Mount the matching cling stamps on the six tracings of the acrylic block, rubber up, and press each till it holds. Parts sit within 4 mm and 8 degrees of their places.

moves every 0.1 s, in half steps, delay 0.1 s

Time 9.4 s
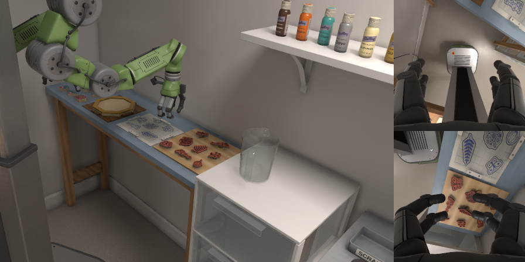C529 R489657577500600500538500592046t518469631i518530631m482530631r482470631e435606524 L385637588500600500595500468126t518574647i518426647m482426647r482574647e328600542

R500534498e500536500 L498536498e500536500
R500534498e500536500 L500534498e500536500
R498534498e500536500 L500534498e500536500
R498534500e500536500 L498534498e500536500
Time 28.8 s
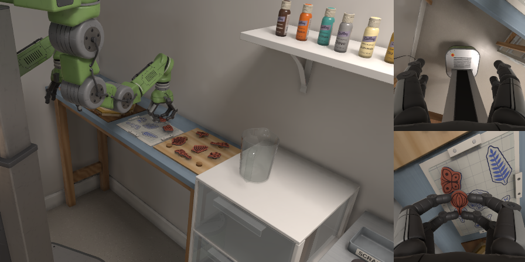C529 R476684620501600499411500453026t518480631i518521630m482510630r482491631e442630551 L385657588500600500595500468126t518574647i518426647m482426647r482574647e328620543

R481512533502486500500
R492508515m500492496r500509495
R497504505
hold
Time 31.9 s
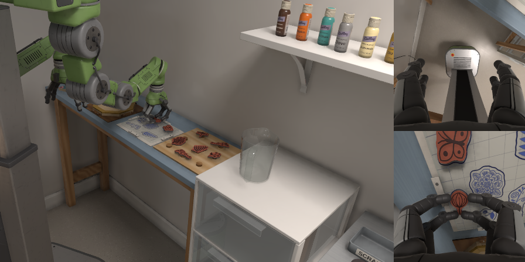C529 R471690629501600502418502443027t519479631i518522630m482510631r482490631e441631556 L385657588500600500595500468126t518574647i518426647m482426647r482574647e328620543

R498488502496500501500t500495500i500506500m500510500r500490500
R498490500496500501500t500495500i500507500m500513500r500486499
Rt500499500i500504500
Ri500501500r500493500
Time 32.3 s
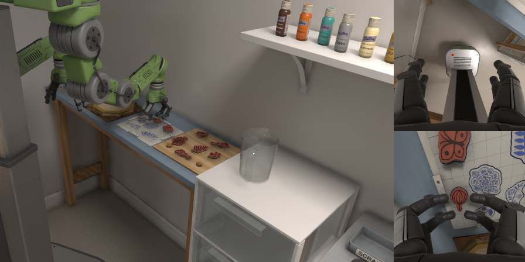C529 R470689629500600500418500443037t519474631i518527630m482519631r482482631e442629557 L385657588500600500595500468126t518574647i518426647m482426647r482574647e328620543

Ri500498500
Rt500507500m500497500r500503500
R500500498t500507500i500492500m500495500r500509500
Rt500505500i500488500m500495500r500505500
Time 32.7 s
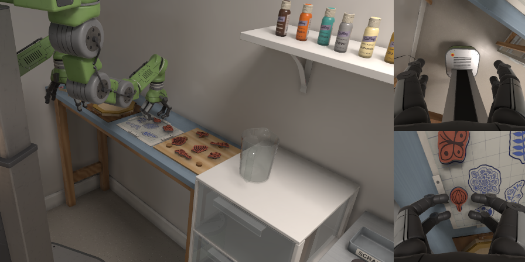C529 R470688629500600500418500443037t519475631i518528630m482524631r482475631e442629557 L385657588500600500595500468126t518574647i518426647m482426647r482574647e328620543

R498502498i500489500m500495500r500505500
Rt500501500i500495500m500495500r500504500
Rt500501500i500497500m500495500
R500500498t500503500
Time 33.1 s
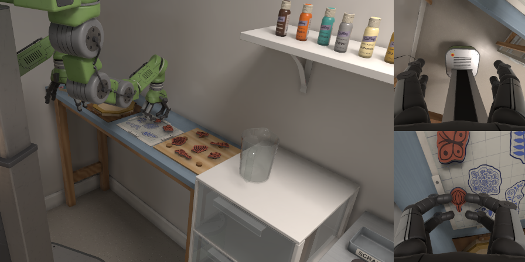C529 R470689629500600500418500443019t519482631i518516630m482517631r482483631e442629557 L385657588500600500595500468126t518574647i518426647m482426647r482574647e328620543

Rt500501500i500499500m500499500
R500502498t500502498i500496498m500496498r500504498
R500504498t500502500i500499500m500499500r500501500
R500506498t500501499i500498499m500498499r500502499
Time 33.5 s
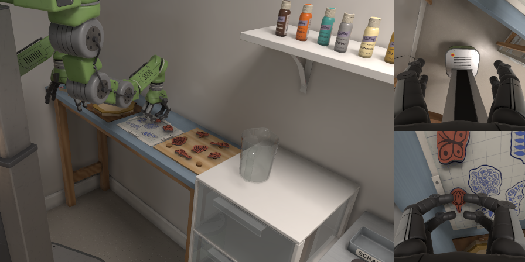C529 R470689629500600500418500443015t519484630i518514630m482514630r482486630e442629557 L385657588500600500595500468126t518574647i518426647m482426647r482574647e328620543

R500504498t500501501i500501501m500501501r500499501
R498506498t500501501
Ri500502502
Rm500501500r500499500
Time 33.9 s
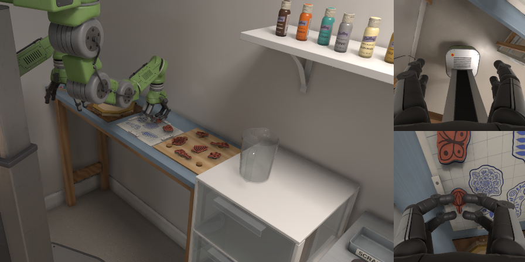C529 R470690629500600500418500443012t519486630i518514629m482513630r482487630e442629557 L385657588500600500595500468126t518574647i518426647m482426647r482574647e328620543

R498504498t500500502
R497500496
R497496496i500501502
R497494496
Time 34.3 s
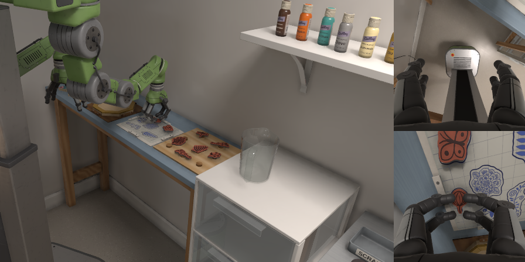C529 R470690629500600500418500443012t519486631i518514630m482514630r482486630e442629557 L385657588500600500595500468126t518574647i518426647m482426647r482574647e328620543

R498494498
Ri500500499
Rt500500499i500499499
hold
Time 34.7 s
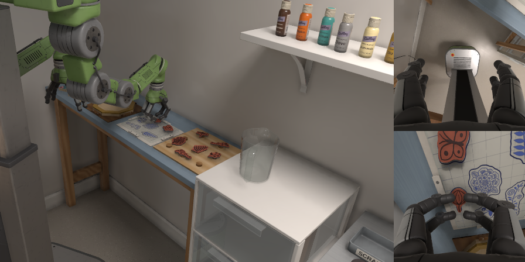C529 R470689629500600500418500443013t519486632i518515631m482514630r482486630e442629557 L385657588500600500595500468126t518574647i518426647m482426647r482574647e328620543

R501496496t500497499i500502500m500503500r500498500
R511486482502500502500t500492500i500508500m500508500r500492500
R525474464504500501500t500487501i500513500m500513500r500487500
R543468441508498501500t500484502i500517502m500516502r500483502
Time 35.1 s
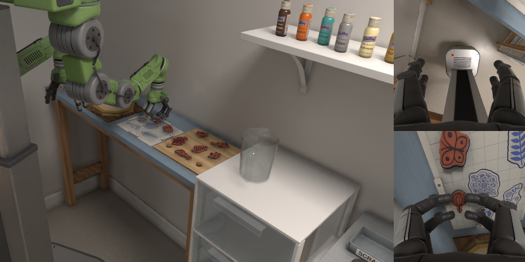C529 R471688628500600500418500443019t519482631i518517631m482517630r482483630e442629556 L385657588500600500595500468126t518574647i518426647m482426647r482574647e328620543

R560470420510498500500t500486505i500515506m500515506r500484506
R567478411510498500500i500510505
R569484408508498501500
R569490410508498501500m500502501r500499501
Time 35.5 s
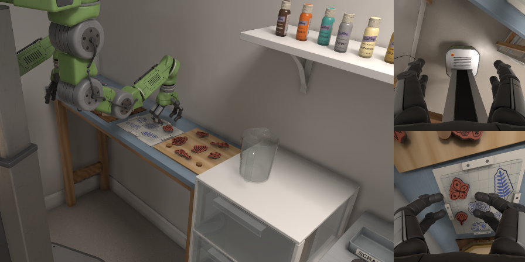C529 R485682610499600509419504442055t519464636i518535636m482535636r482464636e443633543 L385657588500600500595500468126t518574647i518426647m482426647r482574647e328620543

R567494413510498500500
R563500413510498498500
R560502418508498499500
R550508433506498499500
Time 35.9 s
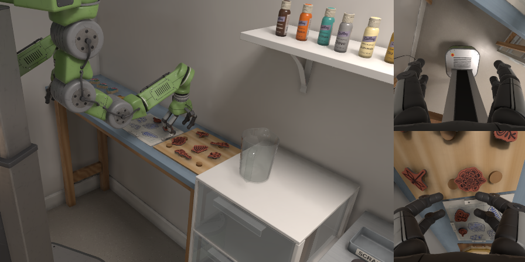C529 R499681592499599516420509441056t519464636i518536636m482536636r482464636e444636532 L385657588500600500595500468126t518574647i518426647m482426647r482574647e328620543

R535512452504498499500
R520512473
R508510487502500500500
R501504496
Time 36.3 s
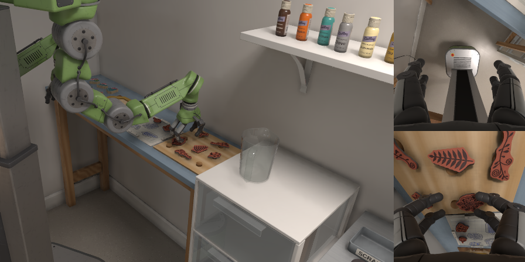C529 R506683584498598519420510440056t519464636i518536636m482536636r482464636e446637528 L385657588500600500595500468126t518574647i518426647m482426647r482574647e328620543

hold
hold
hold
hold
R484498500498504498500
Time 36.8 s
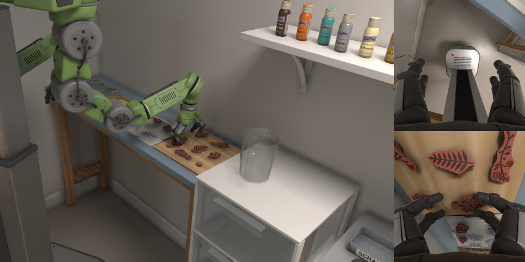C529 R506684583498598520420510440056t519464636i518536636m482536636r482464636e446637528 L385657588500600500595500468126t518574647i518426647m482426647r482574647e328620543

R468498501495506495500
R460498502495506495500
R462498502495506495500
R474498502497506496500
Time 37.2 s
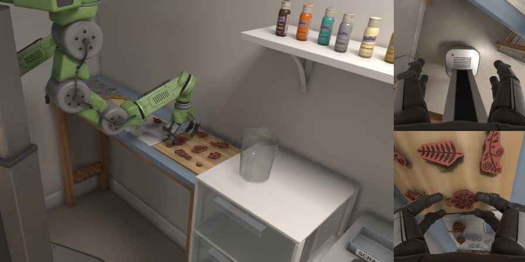C529 R501684584502599517418511443056t519464636i518536636m482536636r482464636e441638526 L385657588500600500595500468126t518574647i518426647m482426647r482574647e328620543

R486498500
hold
hold
hold
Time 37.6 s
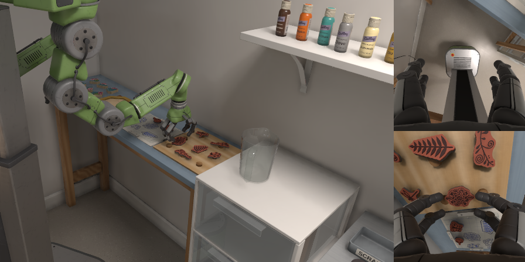C529 R498684584503599516417512445056t519464636i518536636m482536636r482464636e439639525 L385657588500600500595500468126t518574647i518426647m482426647r482574647e328620543

hold
hold
R498498498500518502500
R498500498501540506500
R497500496502568510500
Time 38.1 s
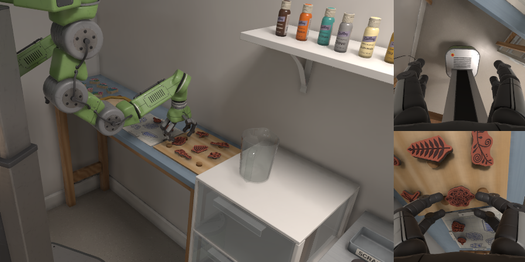C529 R498684584504599516413511453056t519464636i518536636m482536636r482464636e439639525 L385657588500600500595500468126t518574647i518426647m482426647r482574647e328620543

R499500494502588514500
R499498496502596516500
R497498496504592514500
R497498496504576510500
